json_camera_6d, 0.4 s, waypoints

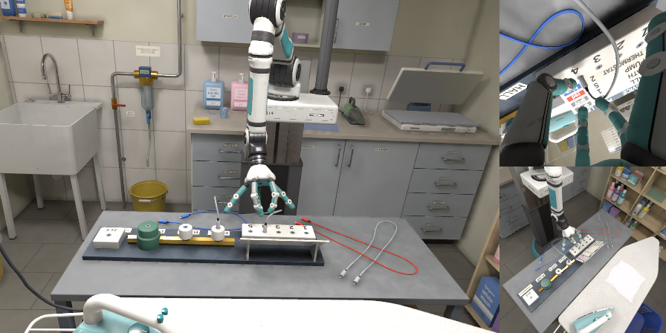R 43 143 1175, 9 96 -27, 19 -28 -94, 42, tips 0 -29 147, 112 -36 129, 17 24 147, -17 23 147, -112 -36 130. Base. Camera 706, 6 -91 -40
{"arm": {"position": [0.043, 0.143, 1.175], "rotation": [0.977, -0.031, 0.211, 0.194, -0.283, -0.939], "gripper": 0.042, "thumb": [0.000, -0.029, 0.147], "index": [0.112, -0.036, 0.129], "middle": [0.017, 0.024, 0.147], "ring": [-0.017, 0.023, 0.147], "little": [-0.112, -0.036, 0.130]}, "base": [0.000, 0.000, 0.000]}

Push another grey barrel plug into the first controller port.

{"arm": {"position": [0.072, 0.100, 1.175], "rotation": [0.952, -0.035, 0.305, 0.285, -0.275, -0.918], "gripper": 0.036, "thumb": [0.000, -0.024, 0.147], "index": [0.112, -0.037, 0.129], "middle": [0.014, 0.020, 0.147], "ring": [-0.015, 0.020, 0.147], "little": [-0.112, -0.036, 0.130]}, "base": [0.000, 0.000, 0.000]}
